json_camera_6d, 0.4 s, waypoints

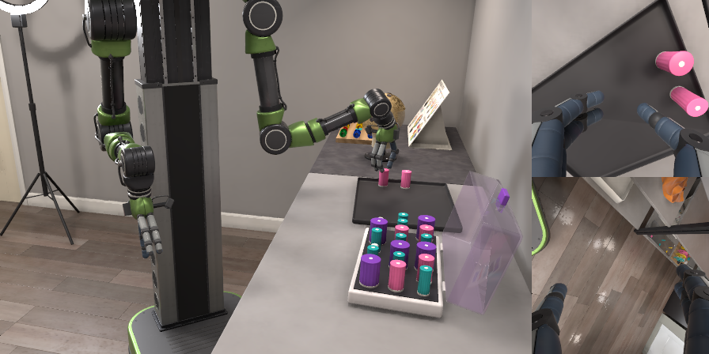R -301 191 1288, 21 97 -14, 37 -21 -91, 126, tips 0 -75 146, 12 74 147, -12 74 147. L 408 -39 1711, -1 95 32, 76 -20 62, 40, tips 0 29 145, 12 -28 147, -12 -28 146. Base. Camera 636, 0 -94 -33
{"right": {"position": [-0.301, 0.191, 1.288], "rotation": [0.905, -0.143, 0.400, 0.367, -0.209, -0.906], "gripper": 0.126, "thumb": [0.000, -0.075, 0.146], "index": [0.012, 0.074, 0.147], "middle": [-0.012, 0.074, 0.147]}, "left": {"position": [0.408, -0.039, 1.711], "rotation": [-0.652, -0.249, 0.717, 0.759, -0.201, 0.620], "gripper": 0.040, "thumb": [0.000, 0.029, 0.145], "index": [0.012, -0.028, 0.147], "middle": [-0.012, -0.028, 0.146]}, "base": [0.000, 0.000, 0.000]}

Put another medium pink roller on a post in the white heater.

{"right": {"position": [-0.301, 0.191, 1.288], "rotation": [0.905, -0.142, 0.400, 0.367, -0.209, -0.906], "gripper": 0.126, "thumb": [0.000, -0.075, 0.146], "index": [0.012, 0.074, 0.147], "middle": [-0.012, 0.074, 0.147]}, "left": {"position": [0.433, -0.054, 1.803], "rotation": [-0.749, -0.223, 0.624, 0.663, -0.249, 0.706], "gripper": 0.040, "thumb": [0.000, 0.028, 0.145], "index": [0.012, -0.028, 0.147], "middle": [-0.012, -0.028, 0.146]}, "base": [0.000, 0.000, 0.000]}
